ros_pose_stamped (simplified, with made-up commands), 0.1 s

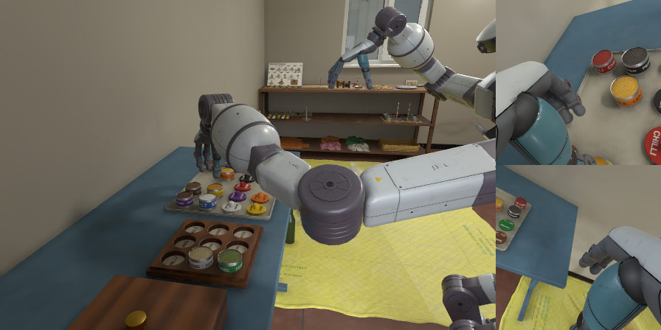R 591 -363 1117, 0 0 -100, 100 0 0, 119, tips 21 -14 152, 30 130 154, 6 130 155. L 960 112 884, -1 0 -100, -84 54 1, 58, tips 21 -19 153, 34 -97 155, 9 -98 154. Base. Camera 439 960 1265, 39 -85 -35, -91 -40 -2
right_pose: {position: {x: 0.5905, y: -0.3633, z: 1.1171}, orientation: {x: 0.707, y: 0.707, z: -0.001, w: 0.001}}
right_gripper: {position: 0.1190}
right_thumb: {thumb_x: 0.0213, thumb_y: -0.0135, thumb_z: 0.1519}
right_index: {index_x: 0.0300, index_y: 0.1296, index_z: 0.1536}
right_middle: {middle_x: 0.0057, middle_y: 0.1302, middle_z: 0.1545}
left_pose: {position: {x: 0.9597, y: 0.1117, z: 0.8837}, orientation: {x: 0.478, y: -0.878, z: -0.001, w: 0.006}}
left_gripper: {position: 0.0583}
left_thumb: {thumb_x: 0.0209, thumb_y: -0.0188, thumb_z: 0.1532}
left_index: {index_x: 0.0341, index_y: -0.0974, index_z: 0.1548}
left_middle: {middle_x: 0.0092, middle_y: -0.0977, middle_z: 0.1544}
base: {forward: 0.0000, left: 0.0000, turn_left: 0.000}

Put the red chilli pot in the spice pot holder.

right_pose: {position: {x: 0.5907, y: -0.3635, z: 1.1171}, orientation: {x: 0.707, y: 0.707, z: 0.000, w: 0.000}}
left_pose: {position: {x: 0.9853, y: 0.0603, z: 0.8837}, orientation: {x: 0.478, y: -0.878, z: 0.002, w: 0.002}}
left_gripper: {position: 0.0587}
left_thumb: {thumb_x: 0.0210, thumb_y: -0.0185, thumb_z: 0.1532}
left_index: {index_x: 0.0341, index_y: -0.0976, index_z: 0.1548}
left_middle: {middle_x: 0.0092, middle_y: -0.0978, middle_z: 0.1543}
